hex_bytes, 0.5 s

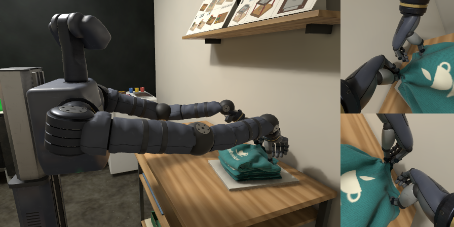R 427 417 837, 17 99 4, 60 -13 79, 42, tips 15 18 124, 21 76 125, 4 75 125, -12 76 122, -28 77 109. L 400 397 927, 27 96 -4, -88 27 39, 0, tips 15 -45 125, 22 -55 127, 5 -44 124, -13 -46 122, -28 -48 109. Base. Camera 1300, 0 26 97, 100 1 0

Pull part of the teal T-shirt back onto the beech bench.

7968746CB7D47CB7E78E4800800800800800800800800800800800800800800800800800800800800800FFF800800800800800800800800800800800800800800800800800800
